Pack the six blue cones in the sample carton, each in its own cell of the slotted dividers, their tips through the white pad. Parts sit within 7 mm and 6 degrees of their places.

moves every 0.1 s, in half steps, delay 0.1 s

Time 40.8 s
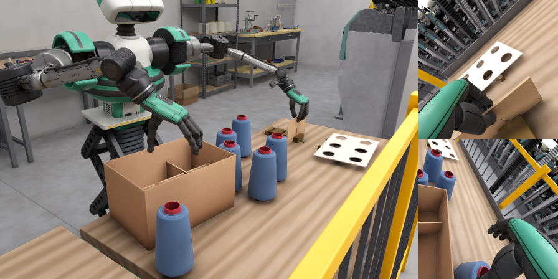C521 R477574434501600500600499502089t515495624i521599625m504599625r487600621l472600605e378544463 L601620628504600497425505566000t516461624i522447626m504447625r488449622l472449610e508544670

L499444498500504500500
L495436496500508500500e487502510
L489420490498514501500e489506509
L481406479498520501500
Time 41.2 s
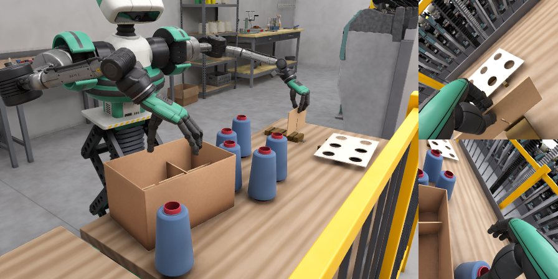C521 R477574434501600500600499502089t515495624i521599625m504599625r487600621l472600605e378544463 L601607628504600497428505569000t516461624i522446626m504447625r488449622l472449610e506543672

L469406463500524500500
L457416451500524500500
L447430441498524501500
L439444431499522503500
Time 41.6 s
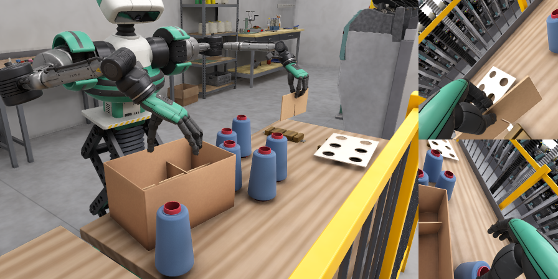C521 R477574434501600500600499502089t515495624i521599625m504599625r487600621l472600605e378544463 L593588619504600495441506581000t516461624i522446626m504447625r488449622l472449610e503543674

L435456424499520503500
L434466423498518501500i498510495r500503498
L430474420498518501500e500502500
L428480420498516501500e502508499
